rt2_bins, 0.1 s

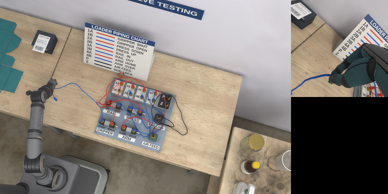R 509 129 232, 1 7 -100, 100 -8 0, 0, tips 13 32 105, 14 45 106, 5 37 56. Base. Camera 107 -496 1957, 28 7 -96, 30 -95 2

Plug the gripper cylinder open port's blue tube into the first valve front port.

0 128 126 122 128 128 128 255 128 128 128 128 128 128 128 128 128 128 128 128
